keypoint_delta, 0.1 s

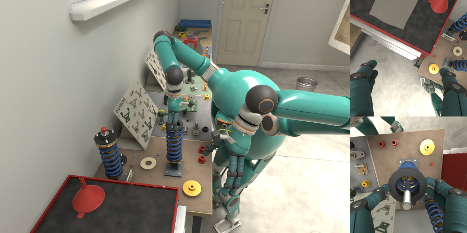R -1 596 776, 0 100 0, -17 0 -99, 74, tips 0 -49 145, 12 42 146, -12 42 147. L 122 483 414, -35 93 -11, -28 0 96, 126, tips 0 75 145, 12 -74 147, -12 -74 147. Base. Camera 895, 0 58 81, 100 0 0

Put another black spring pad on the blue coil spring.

R500510500497500485503500515t500533494i500473495m500472495 L500499500 B500500500
